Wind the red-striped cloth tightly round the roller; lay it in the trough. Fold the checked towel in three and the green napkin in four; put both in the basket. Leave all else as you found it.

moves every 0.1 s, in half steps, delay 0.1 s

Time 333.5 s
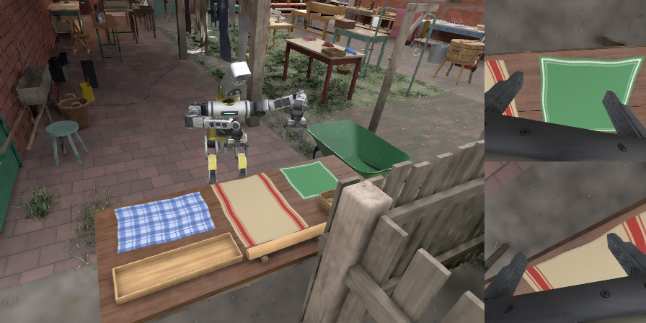C533 R504737624500600500599500515110e437692648 L592716649500600500599500515110e608675718

hold
B504500495
B515500482
B530499465
L498502494 B543498449
R496502496 B552497439
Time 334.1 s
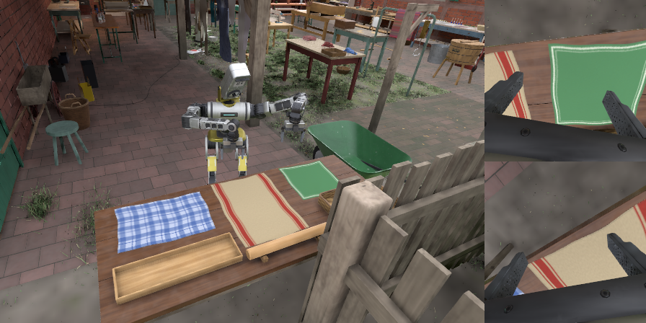C533 R496737614500600500600500507110e432692644 L586716633500600500600500507110e607675705

L498500496 B556497435
L498500498 B554497437
B548497443
B538498454
B525499469
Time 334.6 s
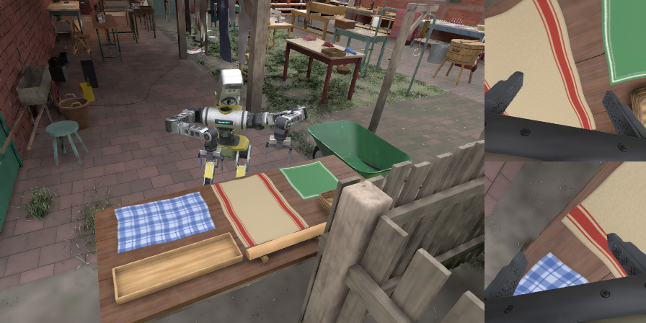C533 R465738585500600500598500482110e409692630 L556716581500600500598500483110e593675642

L504500504 B511500487
R504498502 B505500504
L504498504 B509500518
B518500531
R502502498 L502502498 B527501543
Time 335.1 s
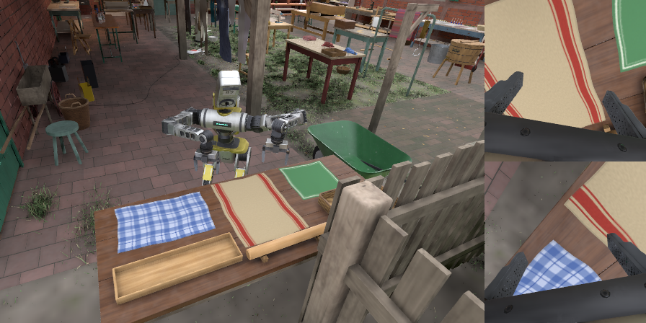C533 R466737580500600500599500484110e408692625 L557716577500600500599500484110e593675637

B534502553
B539502561
B543503568
L500500500 B546503572
B547503574
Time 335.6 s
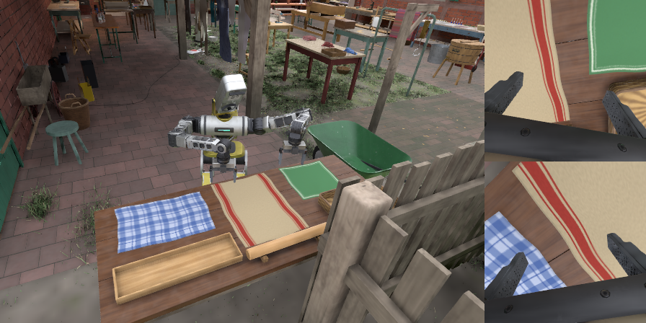C533 R491737558500600500600500506110e424692592 L581716576500600500600500506110e602676643

R502500500 B546503574
L500500502 B543503571
B540503565
B536502557
R498500500 B530501548
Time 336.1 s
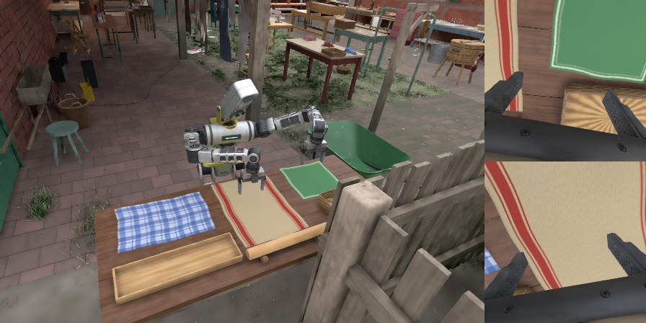C533 R531737540500600500594500534110e460692550 L611716583500600500594500535110e613676654

B523501537
L498498500 B515501525
R498500500 B507500512
L498500498
hold
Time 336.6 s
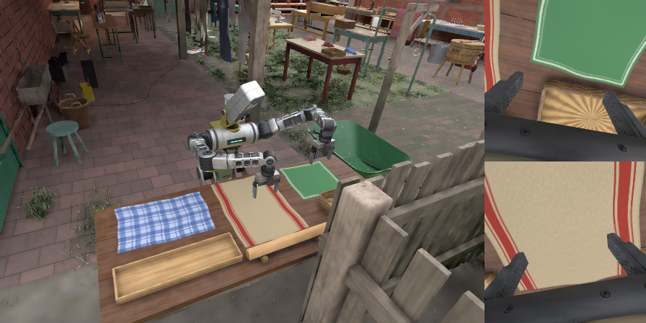C533 R542738537500600500591500542110e471692541 L619716586500600500591500542110e615676657

hold
R500500498
hold
hold
hold
R493504478498514496497 L499510476498514496497
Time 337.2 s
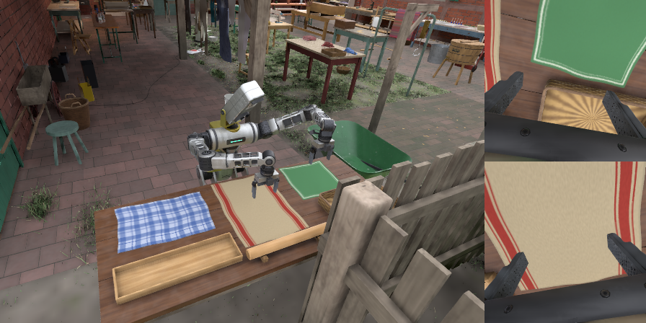C533 R542737537500600500591500542110e470692541 L619716586500600500591500542110e615676656

R487506457495528490494 L495520450495528490494
R485508447497534488500 L494524438495534488500
R485508449497534488500 L497524442495534488500
R485508449495534488500 L497524442495534488500
R485506449495534488495 L495522442495534488495
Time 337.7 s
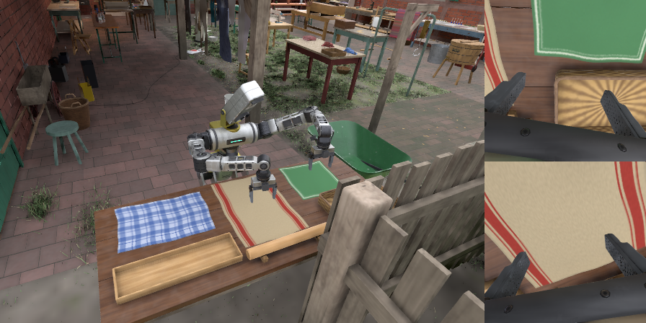C533 R539739526507600496598493519104e464694539 L618721574507600496598494520104e614675648

R485506447495534488500 L495522442495534488500e490494461
R485506447495532488497 L495522442495534488497
R483508449495532488500 L495522440495532488500
R483508449495534490497 L495524440493532488497
R485506447495534490500 L495522442493534488500
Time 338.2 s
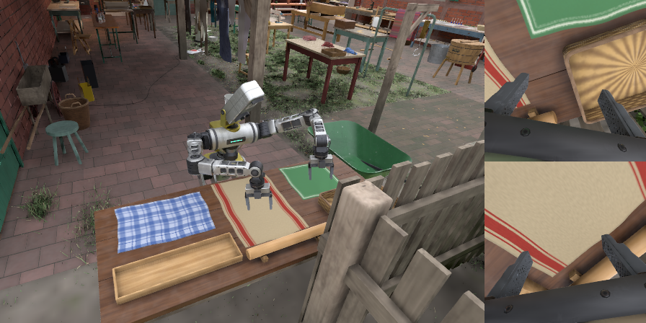C533 R534741512516598489598482488096e456696537 L616727558516598489598483488096e611674636

R485506449495532488497 L495522442495534488497
R483506447495532488500 L493522440495532488500
R483506447495534488497 L493522440495534488497e486508463
R485506449495534488500 L495522442495534488500e486510467
R483506449495534488500 L495522442495532488500e486514465
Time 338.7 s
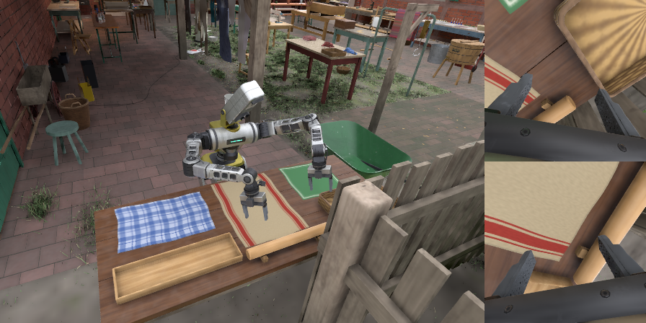C533 R530743497521595479587472459087e452698536 L615733542521595479587472459087e608677625

R483506447495534488500 L493524440495532490500e486518465
R483506447495532488495 L493522440495534490495e486520465
R483508447495532490500 L493522442493534488500e486518467
R481506447493534490497 L493522440493534488497
R483506449495534488500 L493522440495532488500
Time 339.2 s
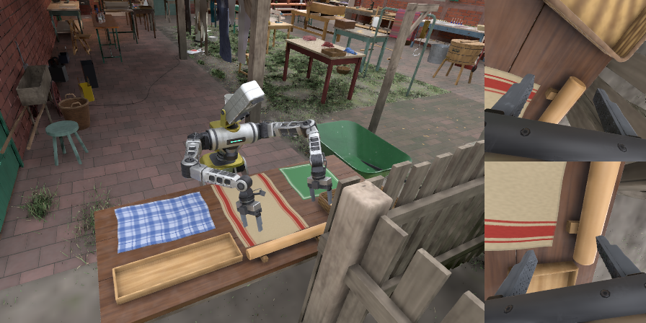C533 R525744483523592468566461436082e450700536 L613740526522592467566461436082e604682615

R481506447495534488497 L493522442495532488497
R483506447495532488500 L493522442495534488500
R483504453495530490500 L493522446495532488500
R490502471498518494500 L494514466496520494500
R497500490498506498500 L497504488498506498500
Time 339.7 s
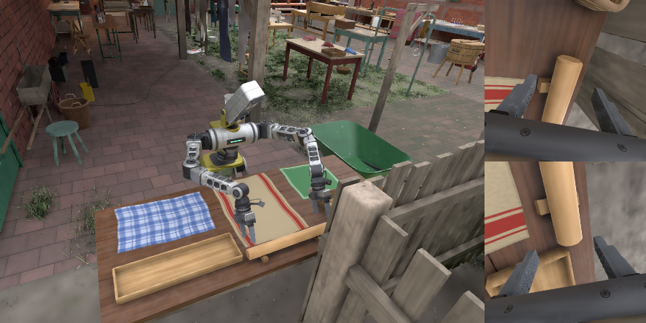C533 R520746469520588457539453421076e452702536 L611746510520588457538453421076e599690605

hold
L500500502
R502504500500500500496 L502504500500500500496
R514522493 L512522495
R523544487500498500496 L521542491500498500496
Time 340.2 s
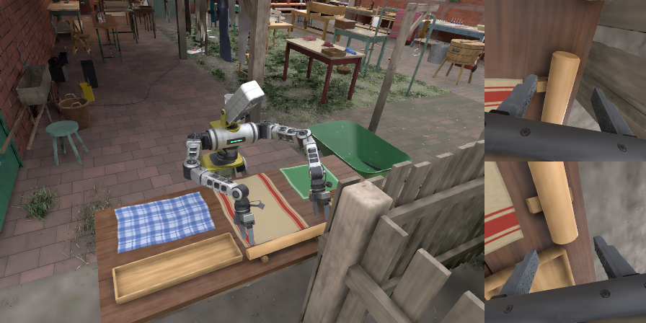C533 R520746467520587456536451420072e452702536 L611747508520587456536451420072e598691604

R523554481 L523552485
R517550479500500500496 L515550479500500500496
R513548477 L511548477
R511544477500500500494 L511546477500500500494
R507528486 L507528486
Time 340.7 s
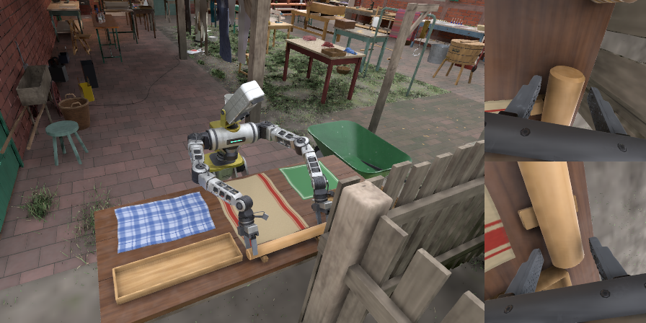C533 R525759462520588456536452420064e463709537 L616759504520588456536452420064e594702599

R504508496498500500460 L504508496500500500460
R500498500498500500460 L502498502500500500460
R500498500500500500490 L498498500500500500490
R498498500500500500490 L498498500500500500490
R498498500500500500490 L498498500500500500490
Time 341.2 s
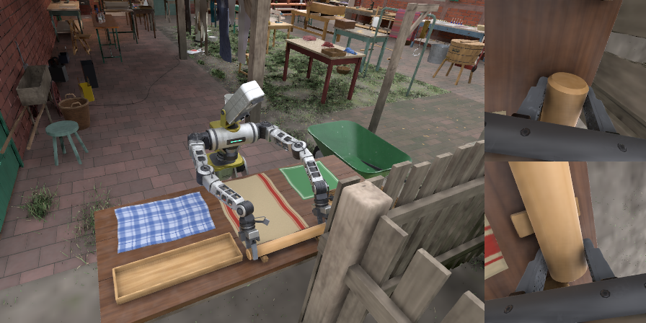C533 R526763460520588456537452420047e467711538 L617763502520588456536452420047e591705596

hold
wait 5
L500496502
hold
hold
R496468508 L496468508e511470509
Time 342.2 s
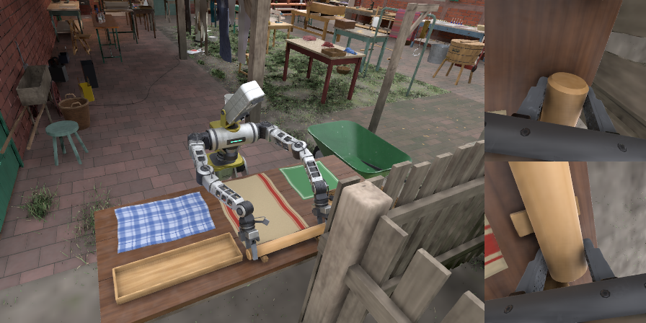C533 R526763460520588456537452420047e467711538 L616763502520588456536452420047e592705596

R491444521 L491442521
R480442541502500502500 L480442541502500502500
R470464562508500504500 L468464562508500506500
R459486585512500505500 L459484583512500507500
R450498601516500505500 L452494597514502507500e544458562
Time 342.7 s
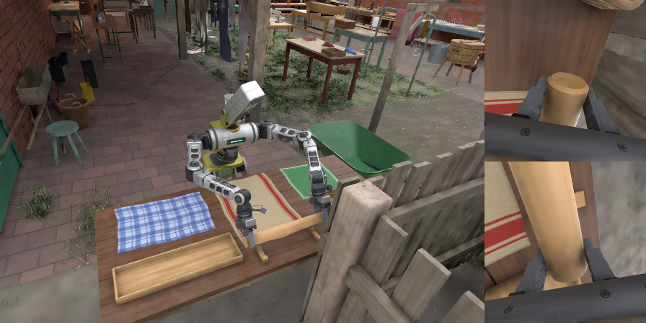C533 R521753471518590459537456419047e455705536 L611753512519590460537456419047e599694604

R448504607518500507500 L448502603517502509500e538464562
R448504607518500507500 L446504605517500509500e531470558
R448504607518500507500 L446504605517500509500e527476557
R446504607518500507500 L446502605517502509500e525482555
R448504607518500507500 L448502603517502509500e523488553
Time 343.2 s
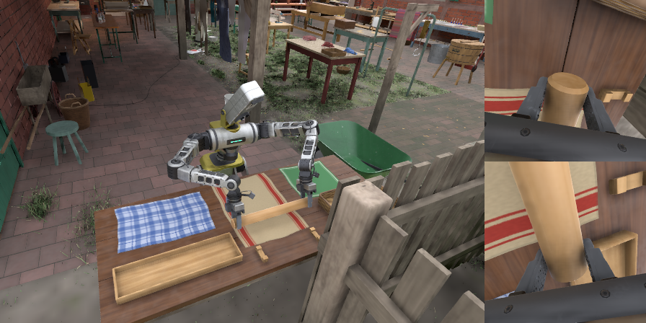C533 R506754500512596473539471413047e433703537 L597754541513596474539471413047e609684621

R448504607518500507500 L448502603517502511500e519490551
R448502607518500507500e449494517 L448502605517500511500e517494549
R446502607518500507500e451494519 L446502605517500509500e517496547
R446502607518500507500e453498519 L448502605517500509500e515500545
R448504605518500507500e457502519 L450502603517500509500e510500541
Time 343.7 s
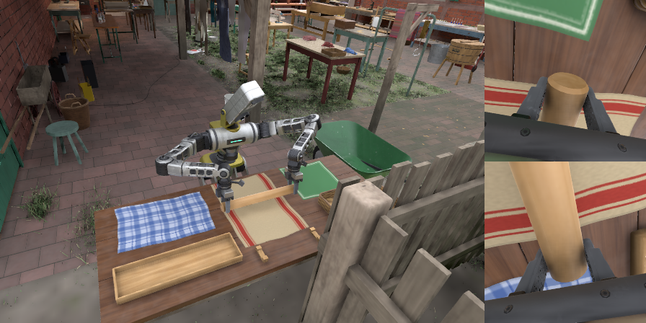C533 R492755529505599488540487409047e419701541 L583755569506599489540487409047e614681635

R454506597516500507500e463504518 L453506595517500509500e510504535
R459512585514500505500e469506516 L459512581512500507500e510508527
R471524558510500503500 L473524556508500506500e507512514
R484536533 L486534531504500504500
R493542518 L493542516e508528498
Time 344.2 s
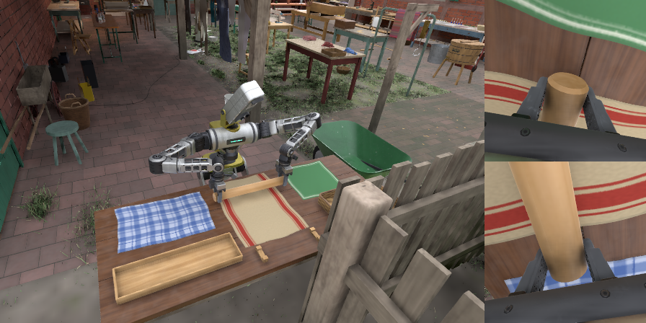C533 R481759550500600499540499408047e409703545 L572759590501600500540499408047e616682643

R495540512 L495540512500500502500e510536497
R498524506 L496524506
hold
hold
R500498500
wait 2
L500500500
L502500498
